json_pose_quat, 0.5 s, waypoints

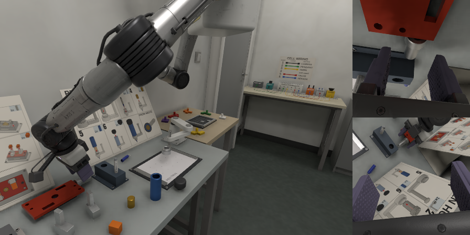R 363 34 341, 21 74 -64, 80 24 55, 94. L 457 250 49, -23 -26 -94, 75 -66 0, 50. Base. Camera 243 810 418, -13 -94 -31, -99 11 6
{"right": {"position": [0.363, 0.034, 0.341], "rotation": [0.105, -0.455, -0.781, -0.414], "gripper": 0.094}, "left": {"position": [0.457, 0.250, 0.049], "rotation": [0.071, 0.897, 0.407, -0.160], "gripper": 0.050}, "base": [0.000, 0.000, 0.000]}

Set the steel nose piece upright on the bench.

{"left": {"position": [0.457, 0.250, 0.024], "rotation": [0.072, 0.897, 0.407, -0.160], "gripper": 0.040}}
